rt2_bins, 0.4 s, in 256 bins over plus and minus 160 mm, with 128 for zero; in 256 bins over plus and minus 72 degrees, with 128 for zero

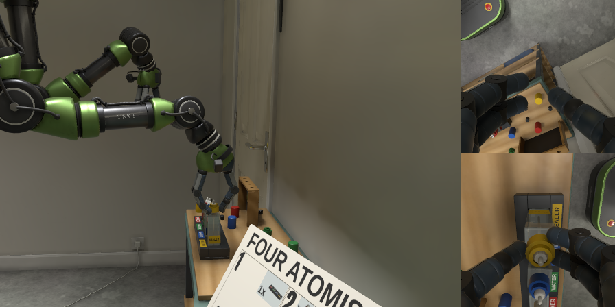R 589 -100 956, 1 0 -100, -100 -7 -1, 17, tips 0 -18 145, 12 16 146, -12 17 146. L 424 341 1141, 0 0 -100, 58 82 0, 17, tips 0 18 145, 12 -17 147, -12 -16 146. Base. Camera 467 -1089 1251, 16 97 -16, 99 -15 3

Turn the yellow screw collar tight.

0 128 127 128 128 128 74 252 128 129 128 128 127 128 128 126 128 128 128 128 128 128 128 220 128 128 128 128 128 128 128 128 128 128 128 128
